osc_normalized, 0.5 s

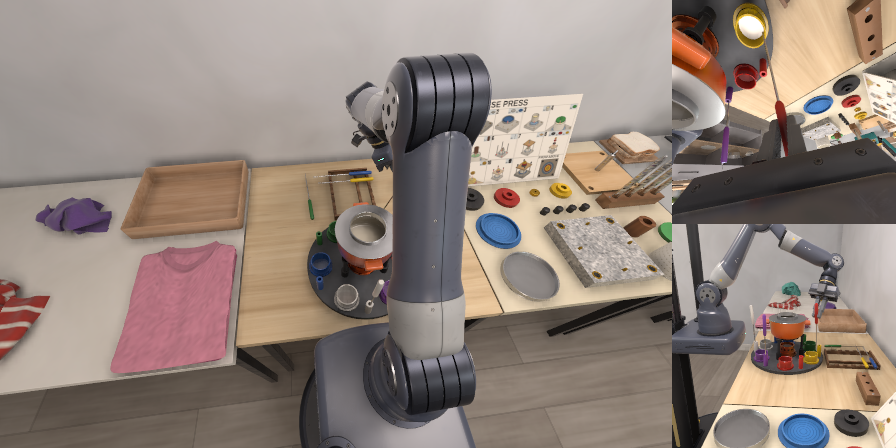R 510 -98 247, -28 -50 -82, 90 -44 -4, 12. Base. Head -7 54. Camera 13 145 764, 58 -7 -81, -12 -99 0

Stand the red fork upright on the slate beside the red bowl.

[-0.297, -0.086, 0.073, -0.344, 0.107, -0.076, 1.00, 0.000, 0.000, 0.000, 0.000, 0.000]
